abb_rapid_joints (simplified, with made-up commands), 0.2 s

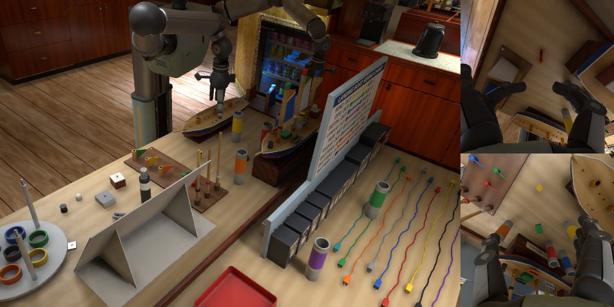R joints 136 49 -117 137 -75 26 52, 378 -219 1085, 0 0 -100, -54 84 0, 126, tips 0 -75 145, 23 74 147, 0 74 147, -23 74 147. L joints 119 23 -133 76 -69 32 -113, 634 250 1033, -1 3 -100, 33 -94 -4, 40, tips 0 34 133, 23 -101 130, 0 -24 129, -23 -101 130. Torso joints 755. Base. Camera 934 -1329 1726, -33 75 -57, 89 45 7
T_ROB_R: MoveAbsJ [136.0,49.1,-116.6,137.2,-75.3,26.4,51.7], v10, fine, tool0;
T_ROB_R: g_MoveTo 126.1;
T_ROB_R: Set_thumb [0.0,-75.3,145.1];
T_ROB_R: Set_index [23.0,73.6,146.7];
T_ROB_R: Set_middle [0.0,73.6,146.7];
T_ROB_R: Set_ring [-23.0,73.6,146.7];
T_ROB_L: MoveAbsJ [118.8,23.1,-132.7,75.5,-69.0,32.0,-112.7], v10, fine, tool0;
T_ROB_L: g_MoveTo 40.0;
T_ROB_L: Set_thumb [0.0,33.5,132.6];
T_ROB_L: Set_index [23.0,-101.0,130.1];
T_ROB_L: Set_middle [0.0,-24.2,129.5];
T_ROB_L: Set_ring [-23.0,-101.0,130.1];
Set_torso [755.1];
Set_base [0.0,0.0,0.0];

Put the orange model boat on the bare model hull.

T_ROB_R: MoveAbsJ [136.1,49.1,-116.6,137.3,-75.3,26.5,51.6], v10, fine, tool0;
T_ROB_L: MoveAbsJ [118.2,23.6,-131.8,75.7,-69.5,31.0,-112.8], v30, fine, tool0;
T_ROB_L: g_MoveTo 41.1;
T_ROB_L: Set_thumb [0.0,30.2,129.3];
T_ROB_L: Set_index [23.0,-102.8,128.5];
T_ROB_L: Set_middle [0.0,-27.6,130.3];
T_ROB_L: Set_ring [-23.0,-102.8,128.5];
Set_torso [754.2];
Set_base [-0.1,0.0,0.0];
